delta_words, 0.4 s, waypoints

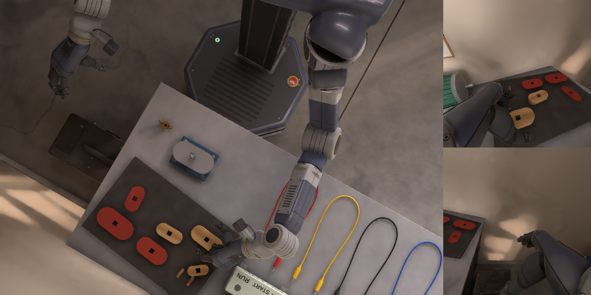R -346 1201 289, 7 96 -27, -80 -11 -59, 96, tips 15 -12 123, 21 106 124, 4 106 125, -13 107 122, -28 104 102. L -39 1367 -110, -48 80 37, 60 0 80, 49, tips 15 -3 125, 15 -90 126, 6 -44 74, -10 -40 66, -21 -39 60. Base. Camera 1440, 0 99 10, 100 0 0

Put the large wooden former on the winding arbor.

R right 0 L left 4 down 25 near 8 tipaway 0 close 15t500496500i500503500m500500500r500499500l500500499 B500500500
